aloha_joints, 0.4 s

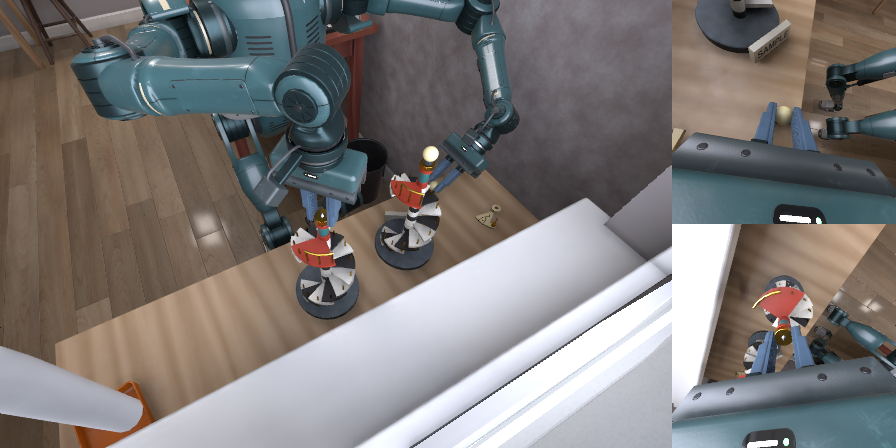R joints 109 24 -93 61 -77 102 92, 568 -170 271, 1 0 -100, -80 -60 0, 22. L joints 78 56 -100 85 -47 57 -86, 479 201 26, -5 -70 -71, -100 7 0, 22. Torso joints 302. Base. Camera 833 -307 677, -49 29 -82, 53 85 -1
[1.370, 0.974, -1.740, 1.484, -0.815, 1.002, -1.498, 0.20, 1.905, 0.415, -1.631, 1.068, -1.342, 1.780, 1.599, 0.20, 0.302, 0.000, 0.000, 0.000]

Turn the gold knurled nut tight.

[1.368, 0.972, -1.740, 1.481, -0.815, 1.001, -1.500, 0.00, 1.936, 0.419, -1.704, 1.072, -1.286, 1.737, 2.467, 0.00, 0.303, 0.000, 0.000, 0.000]
